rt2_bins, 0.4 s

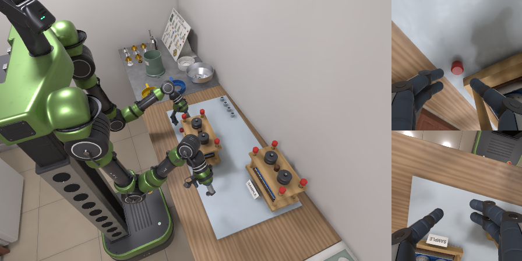R 399 -349 191, 0 0 -100, -32 95 0, 42, tips 0 -30 146, 12 29 146, -12 29 146. L 470 144 74, -13 -18 -97, 76 -65 2, 42, tips 0 30 145, 12 -29 147, -12 -29 147. Base. Camera 230 -763 1085, 22 61 -76, 92 -38 -4

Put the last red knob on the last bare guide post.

0 128 128 128 128 128 128 170 128 128 128 128 128 128 128 128 128 128 125 123 138 123 115 170 128 128 128 128 128 128 128 128 128 128 128 128
